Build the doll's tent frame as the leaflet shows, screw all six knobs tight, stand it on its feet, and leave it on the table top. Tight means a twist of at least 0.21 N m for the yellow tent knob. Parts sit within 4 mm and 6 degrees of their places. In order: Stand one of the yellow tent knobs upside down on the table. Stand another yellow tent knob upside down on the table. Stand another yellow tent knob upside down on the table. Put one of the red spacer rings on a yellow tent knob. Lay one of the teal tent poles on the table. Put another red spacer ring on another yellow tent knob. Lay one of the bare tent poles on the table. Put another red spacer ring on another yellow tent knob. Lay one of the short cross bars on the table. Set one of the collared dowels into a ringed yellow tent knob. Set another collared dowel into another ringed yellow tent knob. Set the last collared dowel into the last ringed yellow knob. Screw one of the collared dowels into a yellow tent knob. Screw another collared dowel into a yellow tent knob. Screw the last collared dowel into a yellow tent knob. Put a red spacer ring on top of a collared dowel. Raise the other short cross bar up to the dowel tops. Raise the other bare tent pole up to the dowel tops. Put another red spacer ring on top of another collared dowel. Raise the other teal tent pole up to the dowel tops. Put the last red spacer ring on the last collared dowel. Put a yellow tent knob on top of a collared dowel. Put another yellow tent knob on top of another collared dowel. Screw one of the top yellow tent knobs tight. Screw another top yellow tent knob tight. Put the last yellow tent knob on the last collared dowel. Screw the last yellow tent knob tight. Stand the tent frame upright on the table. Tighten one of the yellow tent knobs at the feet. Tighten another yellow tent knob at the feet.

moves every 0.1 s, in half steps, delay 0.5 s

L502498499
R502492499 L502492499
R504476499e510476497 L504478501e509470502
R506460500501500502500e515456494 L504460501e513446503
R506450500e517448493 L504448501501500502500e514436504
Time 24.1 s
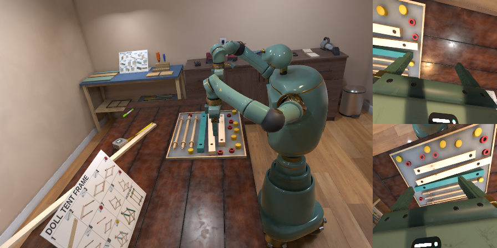C529 R534632602500600501484500401110e573589662 L519644504501600500485500401110e570614460

R502456501e512454492 L502454499e512442505
R496466501e509462493 L498466501e507452504
R496482499499500498500e503478495 L496484501e503470503
R498496501 L498496501
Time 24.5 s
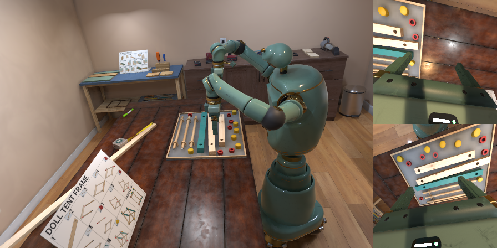C529 R534629602500600501484500401110e574587662 L519641504501600500485500401110e570611460

hold
L500498500500500500500
hold
hold
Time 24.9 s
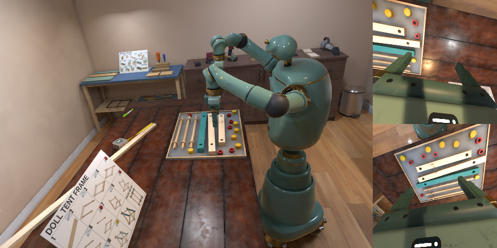C529 R534620602499600501484501401110e577577660 L519632504500600500485500401110e573599461

R502498499
L499500498496500501500
L495504495490500503500
L492506492485498506500
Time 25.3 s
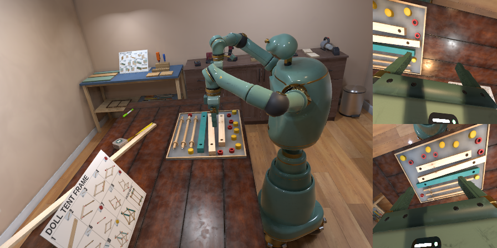C529 R534621602500600501484501401110e576576660 L519632504501600500485500401110e573597461

L487506489479498508500
L482506486474498511500
L475506486471498514500
L471504485466500520500
L467498486463500523500
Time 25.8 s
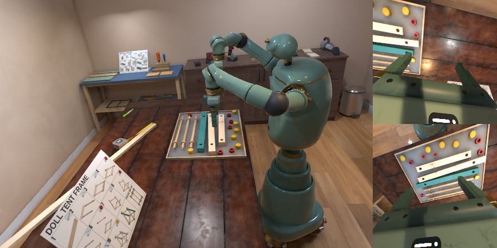C529 R534621602500600501484501401110e577576660 L518633504500600497485497401110e572597462

L462494490462502527500
L458488497461504532500
L454482505460506536500
L450476514462508542500e472504527
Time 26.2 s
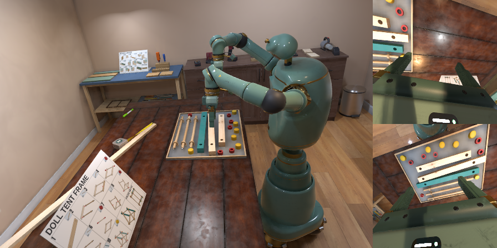C529 R534621602500600501484501401110e577576660 L514634501492597479487478403110e570595464

L449472525463512546500e472506527
L451466539466518549500e473502530
L453458555467524553500
L459454574472528556500
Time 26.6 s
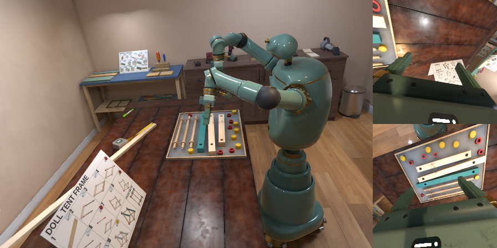C529 R534621602500600501484501401110e577576660 L506634499474585453493450414110e566593469

L467458590478532556500
L475470603489540551500
L477496608504546536500e477522521
L475524605517548516500e481532507
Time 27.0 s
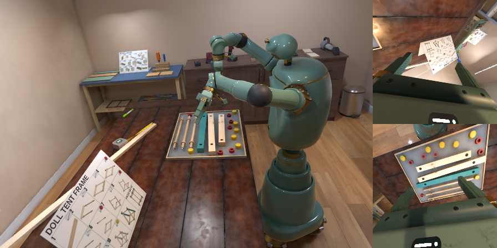C529 R534621602500600501484501401110e577576660 L495628503446556437506428431110e560593476

L472544591523548500500e488540493
L471546583523550492500e494548479
L477538579520552490500e499546475
L483526580517554493500e503542472
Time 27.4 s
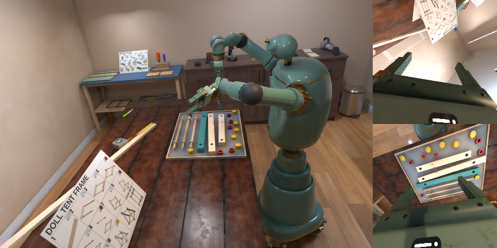C529 R534621603500600501484501401110e577576660 L487620522418520447521423439110e554595483

L488516576513556496500e508546471
L493504571511556501500e511544466
L499494563508556506500e514542467
L506486557506556513500e517540464
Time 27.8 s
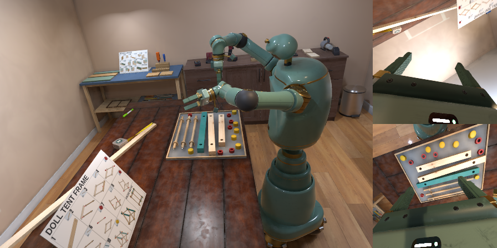C529 R534621602500600501484501401110e577576660 L481627542404521480501434425110e550603484

L515478546503554518500e518538468
L521474538500552523500e520538467
L529470529497552528500e521532471
L537472521497550532500e523532471
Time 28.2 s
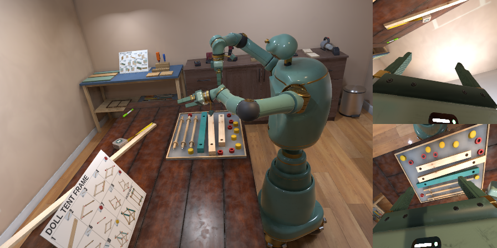C529 R534621602500600501484501401110e577576660 L478631558405524520470442424110e551611479

L543472513495546535500e523532473
L547476505493544535500e522530475
L551482498492542538500
L554488491492540538500
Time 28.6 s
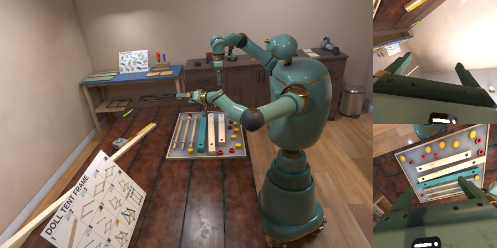C529 R534620602500600501484501401110e577576660 L480628569418513555450438439110e554619473

L556492484492538538500
L557498480493536535500
L558502477493534533500
L557506474492534531500
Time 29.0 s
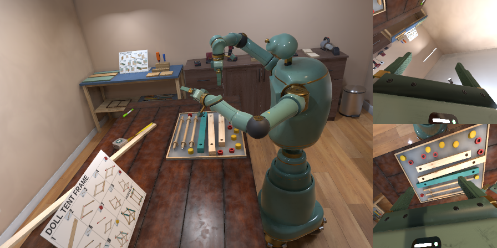C529 R534621602500600501484501401110e577576660 L489622573440499580449424461110e559625467

L554508472492532529500
L552512471493528527500
L548514470494526524500e516510489
L545514469496524522500e518512489
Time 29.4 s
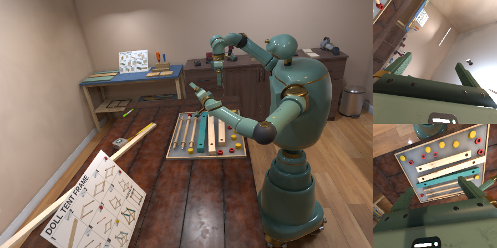C529 R534621602500600501484501401110e577576660 L500621571465492593462410479110e564630463

L541512470495522518500e516506489
L536512473494520516500e512504492
L531510477496518514500e510506493
L527508478497514511500
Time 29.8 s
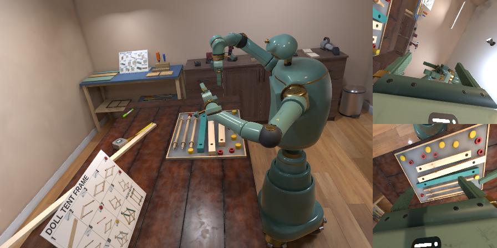C529 R534621602500600501484501401110e577576660 L512624565488494599479403491110e568631459

L524508481498512509500
L518504484500510506500
L512504490499508504500
L507502496
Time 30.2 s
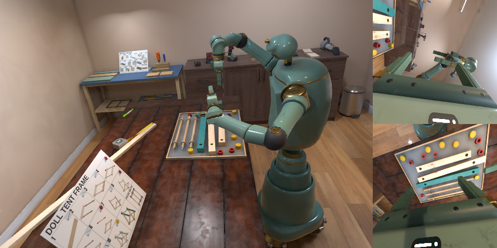C529 R534621602500600501484501401110e577576660 L521627559505497600492400498110e572633457

L504500499
hold
hold
hold
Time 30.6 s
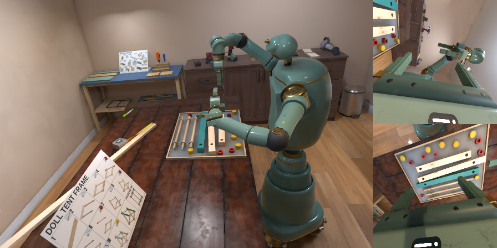C529 R534621602500600501484501401110e577576660 L526629555515500599499400500110e574633455

hold
hold
L502498499
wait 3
B497505504
B492514510
B487521516
B485524519
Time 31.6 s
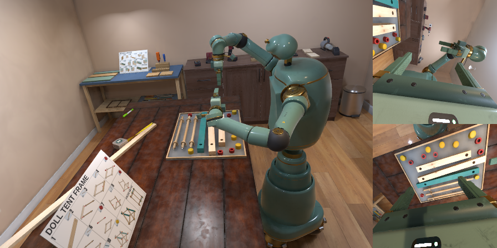C529 R534621602500600501484501401110e577576660 L526629555516500599499400500110e574633455

B486522517
B491515511
hold
hold
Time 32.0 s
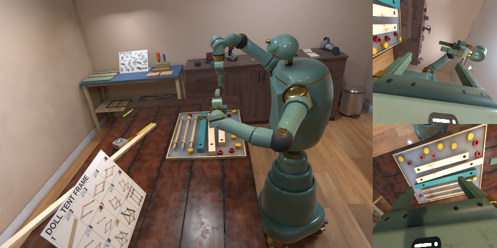C529 R535621597500600500486500401110e577576656 L528629549514500599499400500110e576633452

hold
L502498499
hold
hold
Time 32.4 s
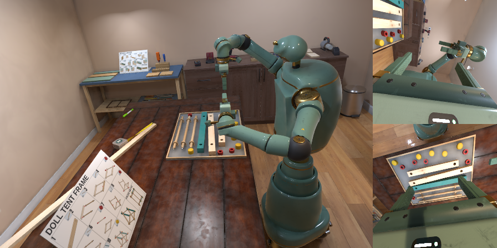C529 R539620583500600501490501400110e577576644 L534629534510500600499400500110e586633439

hold
hold
hold
hold
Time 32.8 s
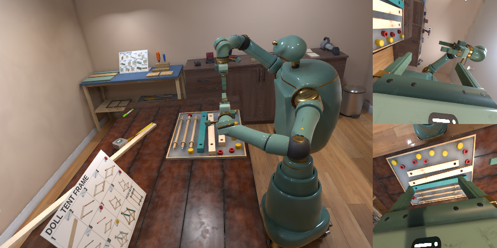C529 R538620583500600501490501400110e577576644 L533629535510500600499400500110e587633439

R508526500500500500460
R517554501500500500460
R523582502500500500460
R527596501500500500466
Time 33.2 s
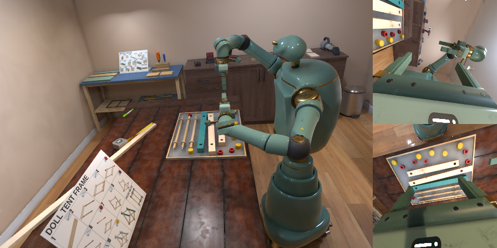C529 R538621584500600501490501400110e577576644 L533629535510500600499400500110e587633439

R531606500
R533608499
R531608500
R531606500
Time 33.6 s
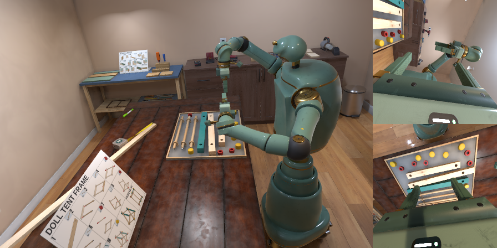C529 R540628584500600501490501400068e576579646 L533629535510500600499400500110e587633439

R531606500
R529600500498500501500
R523586500
R515568500
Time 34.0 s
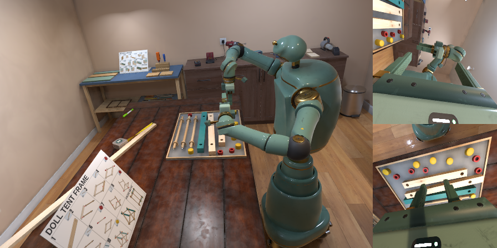C529 R547651583500600501490501400043e570590651 L533629535510500600499400500110e587633439

R506554500
R502544501
R502528501
hold
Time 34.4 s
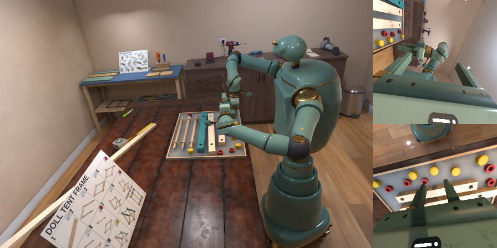C529 R553674583500600500490500400043e566602653 L533629535510500600499400500110e587633439

hold
hold
hold
R499522498
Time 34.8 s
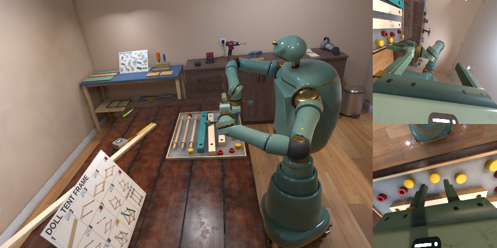C529 R554685583500600500490500400043e564609652 L533629535510500600499400500110e587633439

R501544498
R501548498
R500538500
R500532500
R502530499
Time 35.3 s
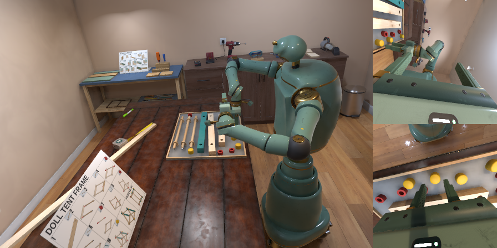C529 R554685583500600500490500400043e564610652 L533629535510500600499400500110e587633439

R500518500
R500506500
hold
R502498501500500500460
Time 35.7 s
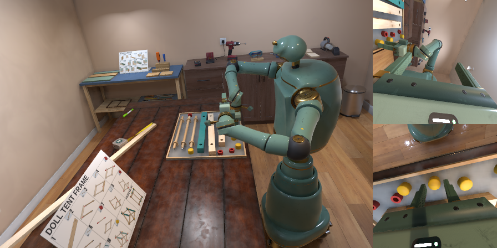C529 R554694583500600500490500400043e562615651 L533629535510500600499400500110e587633439

R502498501500500500460
R500500500500500500460
R500500500500500500490
R502498499500500500490
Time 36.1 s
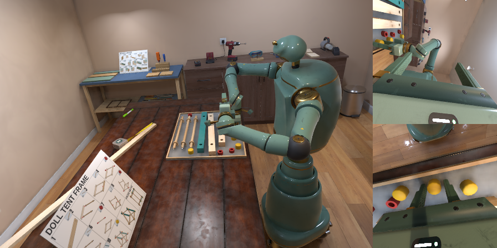C529 R554699583500600500490500400043e562618650 L533629535510500600499400500110e587633439

R502498499500500500490
hold
R500500500
hold
hold
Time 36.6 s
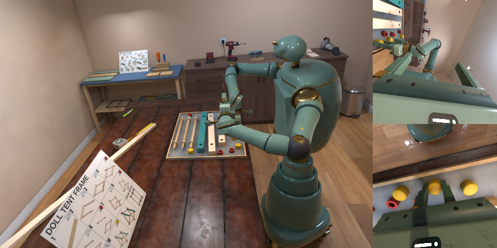C529 R554699583500600500491500400032e562618650 L533629535510500600499400500110e587633439

hold
R502466499 L504522522500500500460
R500434500498502501500 L507548546500500500460
R493420498485514500500 L511570570500500500460
R488426493471528500500 L513582582500500500472
R482442488453546495500 L512590588
R481460483437560489500 L511588584
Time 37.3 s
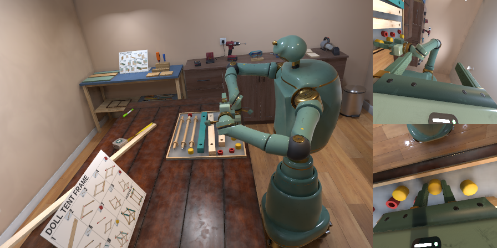C529 R554698583500600500490500400032e562618650 L533629536510500600499400500110e587633439

R476466482429566483500 L510576572498498501500
R475466484426564475500 L509556554
R475464484426558467500 L506530527
R475462484424554459500 L500510508
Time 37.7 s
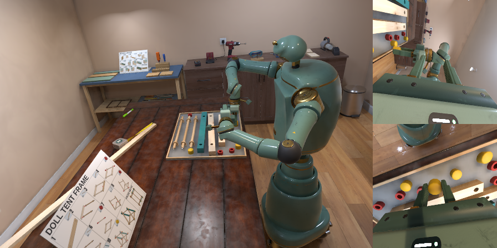C529 R552682582499599486477486404032e565612657 L535645551510499599499400500046e581640444

R473462487422546453500 L500500500
R474460489421540449500
R474458491422532443500
R475460492425524442500
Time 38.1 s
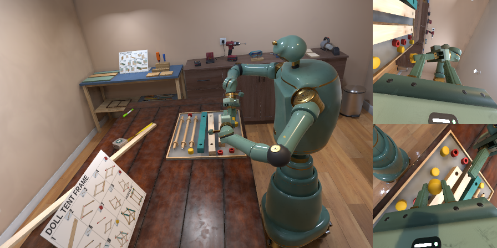C529 R547675578495580441434453442032e575628676 L537660565510500599499400500046e575650452

R478466496436514449500
R483474499449508460500
R489486499471504477500
hold
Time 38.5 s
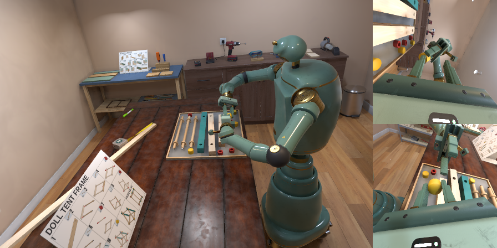C529 R542666575492540409407465492032e587647684 L537660565510500600499400500046e575651453

R500500500498500499500
R502500499
hold
hold
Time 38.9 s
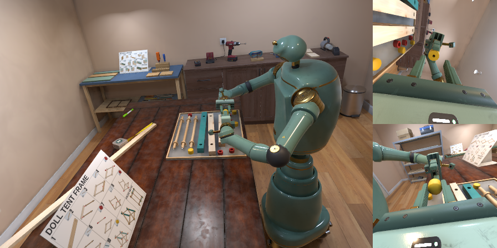C529 R538659574491503400400498509032e594664680 L537660565510500600499400501046e575651453

hold
hold
R503498497
hold
hold
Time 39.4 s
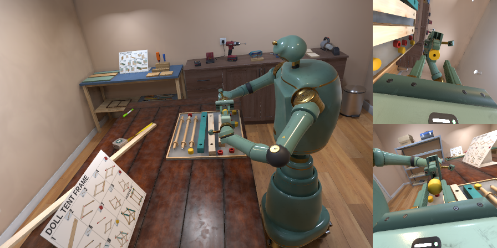C529 R538659574490500400400500510032e595666679 L537660565510500600499400500046e575651453

hold
L502500522
L506502544
L506502550
L506500542
L503498534
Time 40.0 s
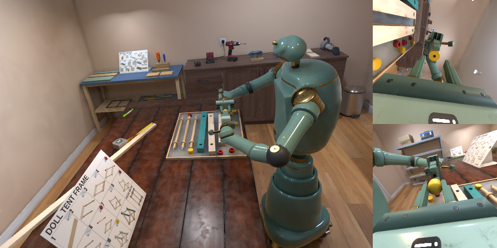C529 R538659574491500400400500509032e595666679 L537660565510500600499400500046e575651453

L504500530
L503500518
hold
L502498499
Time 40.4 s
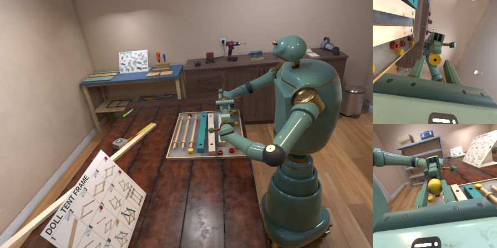C529 R538659574490500400400500510032e595666679 L538660572510500599499400500046e571653457

L502500499500500500460
L502500499500500500460
L502500499500500500467
hold
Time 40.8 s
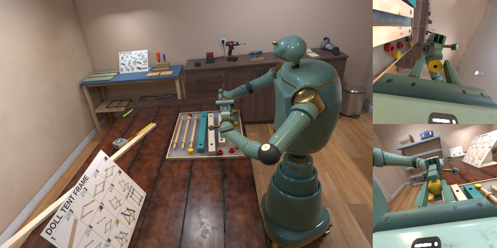C529 R538659574490500400400500510032e595666679 L538660578510500600500400500046e568654461

R500498500500500500514
hold
hold
hold
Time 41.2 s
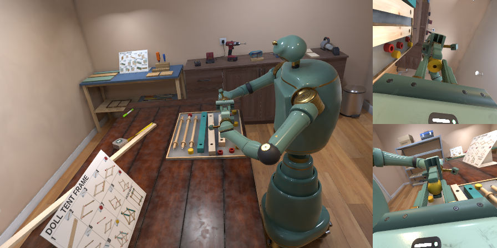C529 R538660574490500400400500510032e595666679 L539660578510500600500400500032e568654461

hold
hold
R509500524502500499497 L493502469494500502500
R520506540512500499500 L480510435484500502500
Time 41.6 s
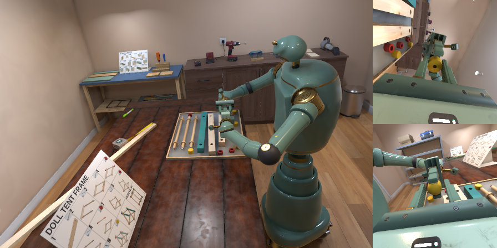C529 R538659574491501400400500509046e595666679 L539660578510500600500400500032e568654461

R541520520543498496500 L458526416455502504500
R560534491573498494500 L432544407427502508500
R567540481589500492500e440356517 L415554397413500510500
R570540484593500490500 L411556392407500510500e469378521
R571538486593502490500 L412552388407500510500e464390541
R568536489593502490500 L411548384405500510500
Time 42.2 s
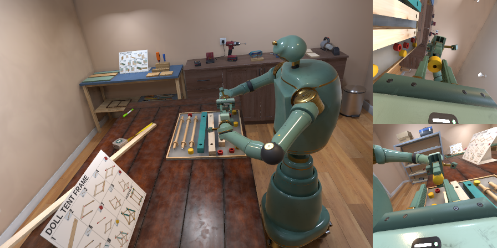C529 R541661579491508401400500510043e597664683 L536662569510509599500400509032e570650457

R568532491595502492500 L411546382406500512500
R569528493592500493500 L414540385408500511500
R561520495579500492500 L426530398420500510500
R546512495557500494500 L443520423438500509500
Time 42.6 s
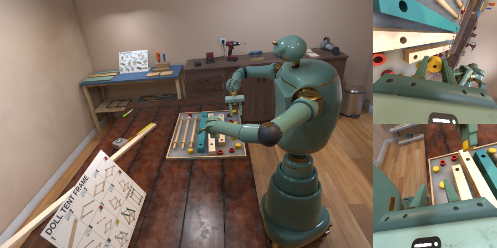C529 R555669575494565424400501508043e586637686 L519674547508565576506424565032e566626456

R526504497531500498500 L467508457464500506500
R512500499512500499500
hold
hold
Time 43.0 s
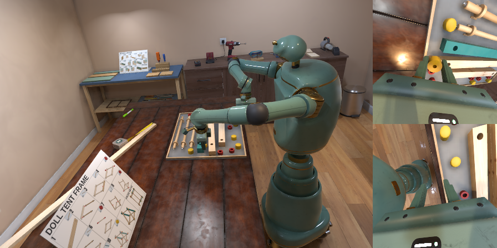C529 R569676574498598481400500510043e566613660 L501683522504598521510479597032e557610470

hold
B502501500
B506503500
B511505500
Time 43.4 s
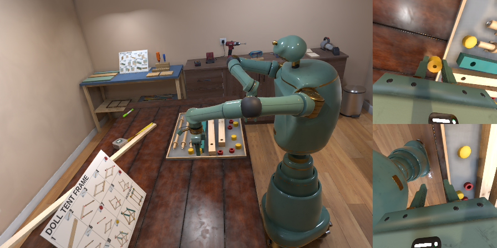C529 R574677573499600501401499510043e562606643 L495685514501600500510500599032e553607480

B515506500
B517507500
B520509500
B522510500
B523510500
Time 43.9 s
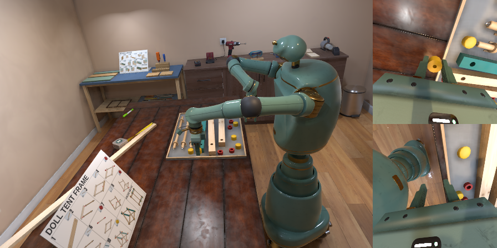C529 R573676573499600501401499510043e561606642 L494684514500600499510501599032e552607479

B524510501
B523510501
B521510500
B519509500
